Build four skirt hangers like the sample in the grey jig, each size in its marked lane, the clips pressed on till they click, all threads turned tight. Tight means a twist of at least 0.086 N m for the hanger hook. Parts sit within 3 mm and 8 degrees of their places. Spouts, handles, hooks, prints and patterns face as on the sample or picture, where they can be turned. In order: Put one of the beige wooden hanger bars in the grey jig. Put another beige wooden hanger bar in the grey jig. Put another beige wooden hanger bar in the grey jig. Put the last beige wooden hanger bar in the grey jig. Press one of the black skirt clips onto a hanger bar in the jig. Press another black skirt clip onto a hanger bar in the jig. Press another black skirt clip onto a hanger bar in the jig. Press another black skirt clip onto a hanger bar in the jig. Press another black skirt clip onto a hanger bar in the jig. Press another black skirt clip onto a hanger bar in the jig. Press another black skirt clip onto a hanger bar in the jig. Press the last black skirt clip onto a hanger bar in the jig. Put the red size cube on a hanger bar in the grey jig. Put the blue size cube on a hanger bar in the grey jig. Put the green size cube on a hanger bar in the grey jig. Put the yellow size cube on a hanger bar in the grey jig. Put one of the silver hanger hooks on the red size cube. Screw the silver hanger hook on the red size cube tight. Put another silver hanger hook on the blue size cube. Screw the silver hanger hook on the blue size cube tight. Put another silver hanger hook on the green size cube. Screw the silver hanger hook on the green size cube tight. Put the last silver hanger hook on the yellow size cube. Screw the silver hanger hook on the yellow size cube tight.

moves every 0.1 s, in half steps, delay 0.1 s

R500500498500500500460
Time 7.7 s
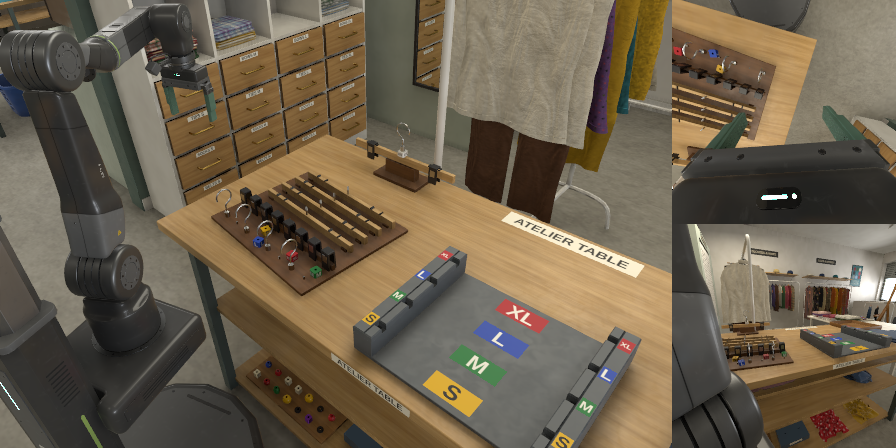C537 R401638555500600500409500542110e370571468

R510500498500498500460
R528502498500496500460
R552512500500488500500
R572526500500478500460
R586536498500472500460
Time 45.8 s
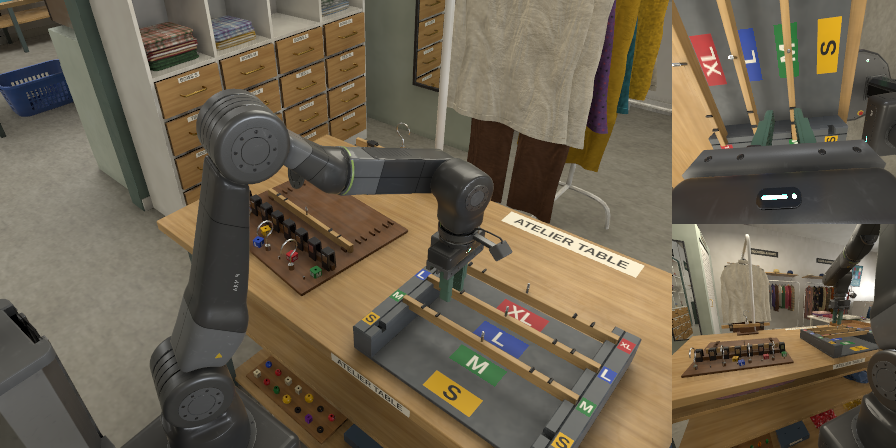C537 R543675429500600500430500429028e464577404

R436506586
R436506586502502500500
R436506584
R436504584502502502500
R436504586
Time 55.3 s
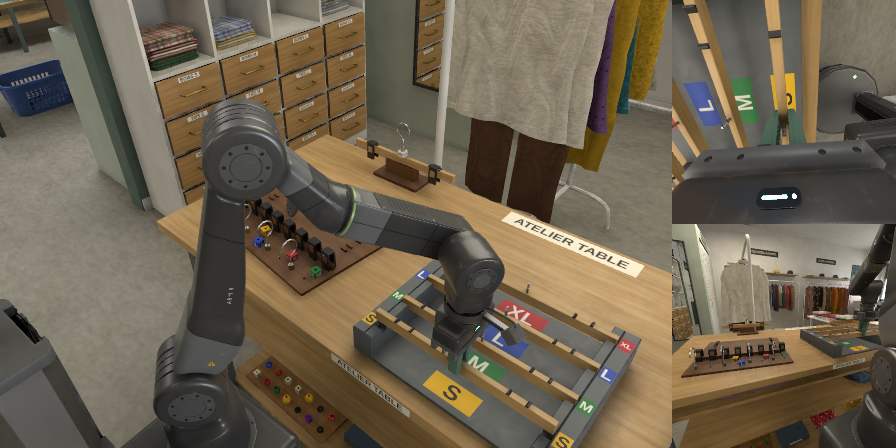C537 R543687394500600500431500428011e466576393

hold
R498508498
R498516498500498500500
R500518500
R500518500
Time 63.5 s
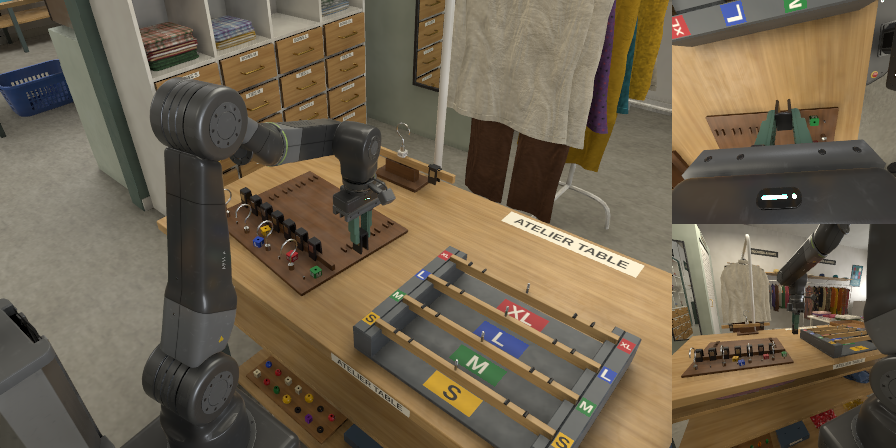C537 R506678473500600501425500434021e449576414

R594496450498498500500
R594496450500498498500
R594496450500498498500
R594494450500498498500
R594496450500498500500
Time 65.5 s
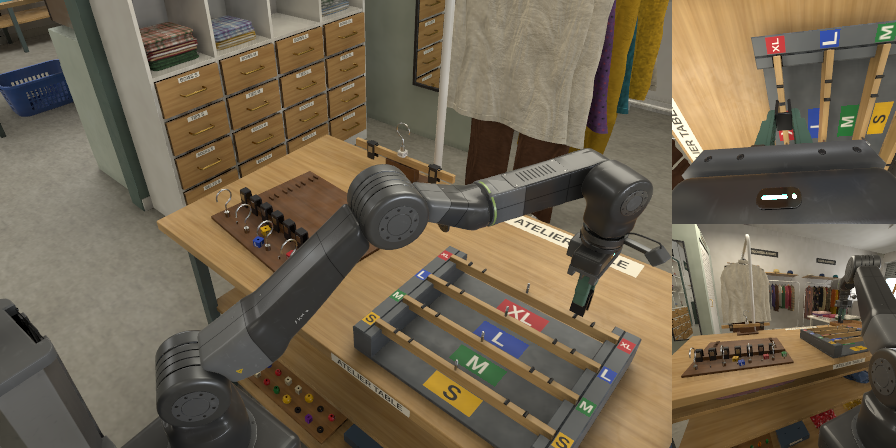C537 R605676422500600500430500428021e513613410

R504508496
hold
hold
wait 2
R496498500
R494498502
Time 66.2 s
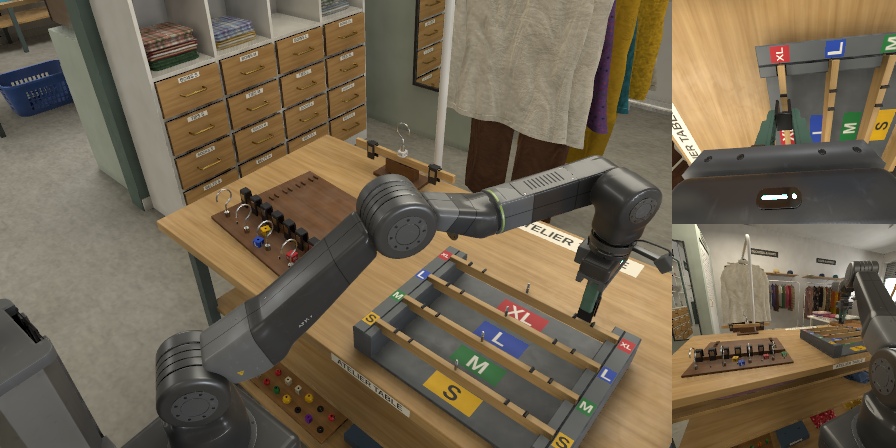C537 R608678421500600500431500428021e516616410

hold
hold
hold
R498508498500500498500
R496522498
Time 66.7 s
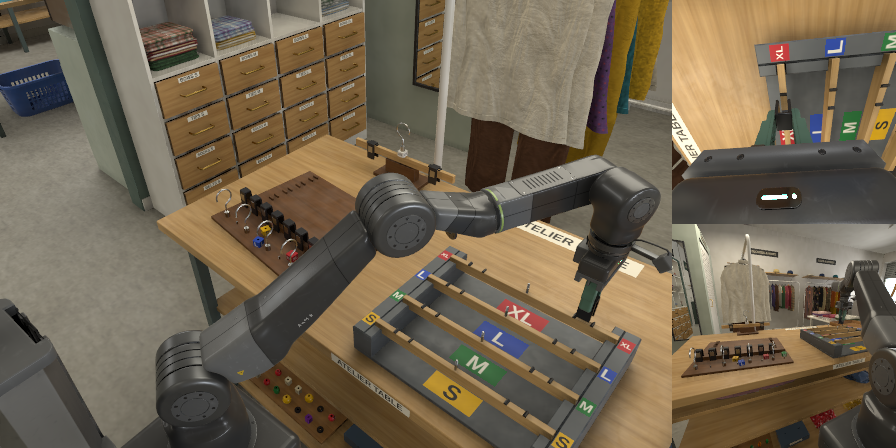C537 R607678421499600500431500428021e515616410

R496528498
R498532500
R498534500
R498532500
R496530500
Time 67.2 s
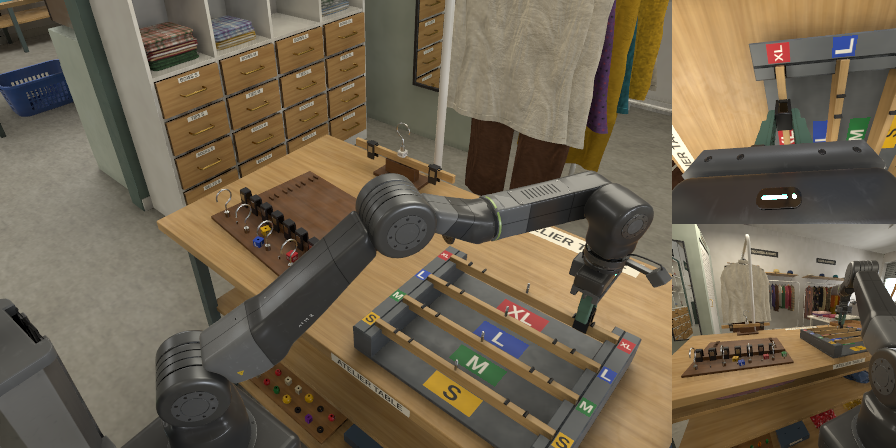C537 R607687421500600500431500428021e516616410

R496526500
R498522500
R498520500
R498526500
R498532500
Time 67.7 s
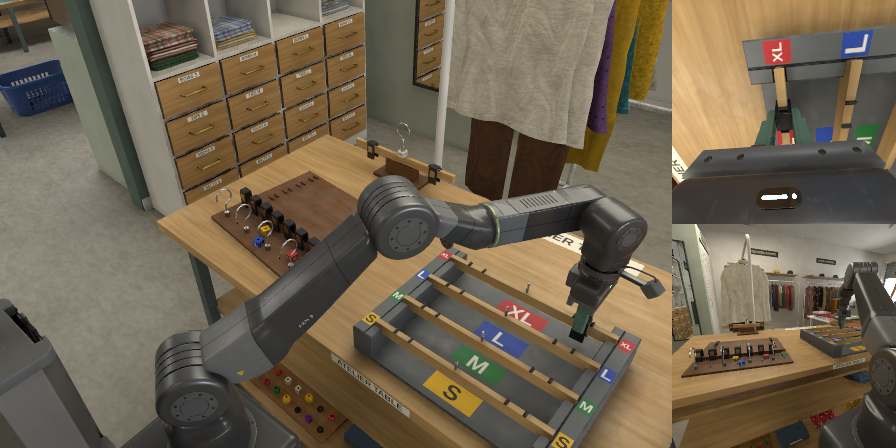C537 R607692421501600500431501428021e516617411

R498532500
hold
hold
R498516500
R498502500498500502517
R498498500
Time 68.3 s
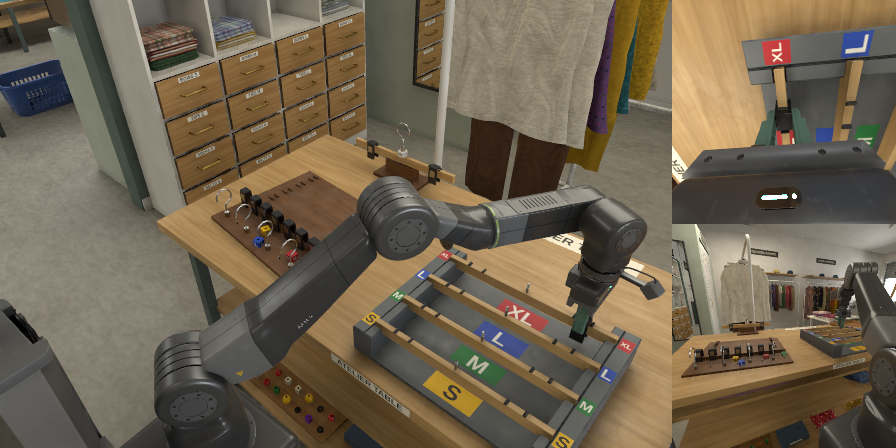C537 R607693421501600500431501428021e516618411

hold
hold
hold
hold
hold
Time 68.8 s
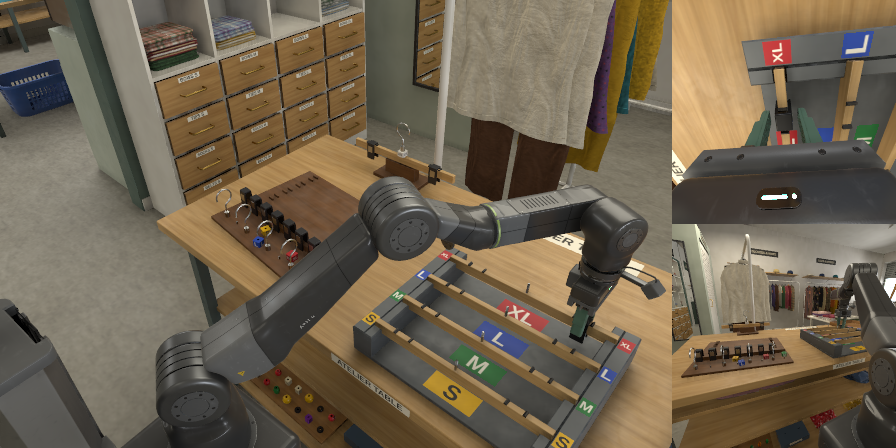C537 R607693421500600500431500428038e516618411

R498476500
R494456502
R484446506
R468446516
R442456532500502498500
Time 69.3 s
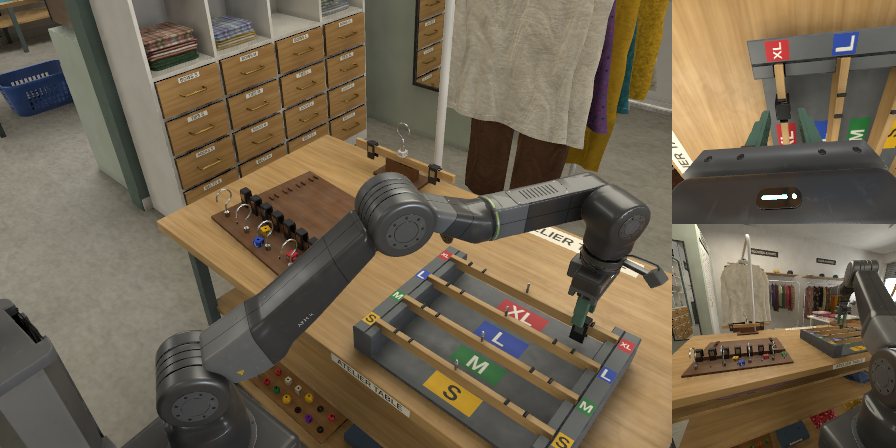C537 R606685421500600500431500428038e514615411

R418472544
R406484550500502500500
R404494552
R404500552500502502500
R404500552
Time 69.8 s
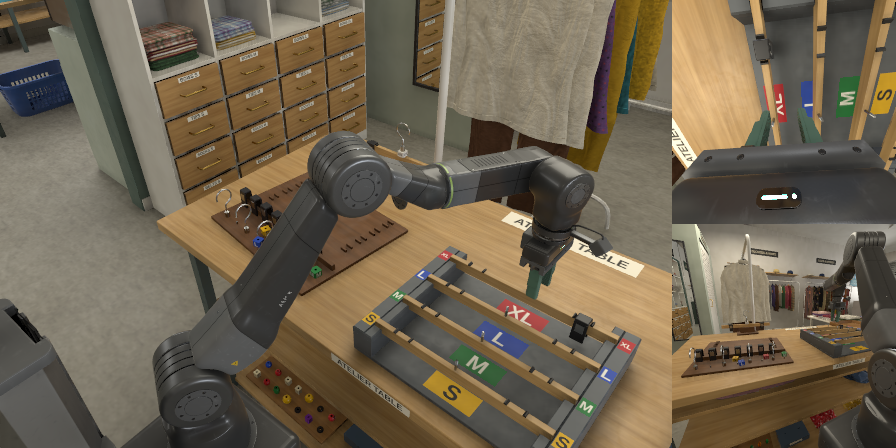C537 R585679433501600500430500429038e497597413

R404500552500502500500
R404500552500504500500
R404500552
R404500552
R404500552500502500500
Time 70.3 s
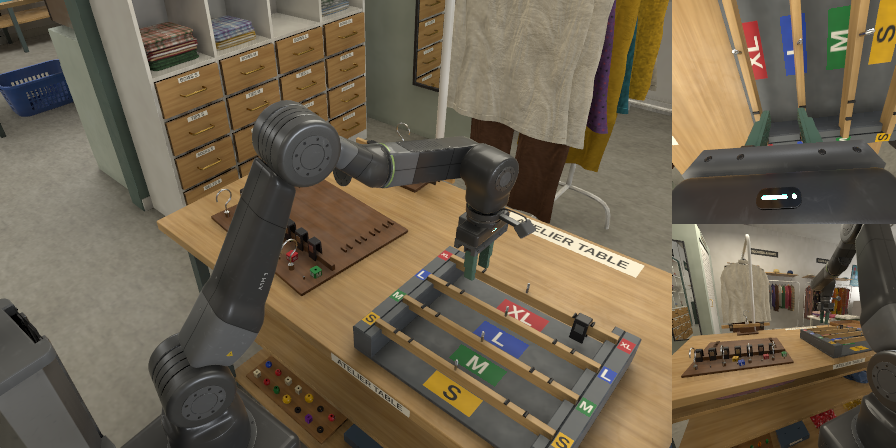C537 R559679448501600499428500430038e478586416

R404500552
R404500552502502500500
R406500552
R406500550500502502500
R406502552
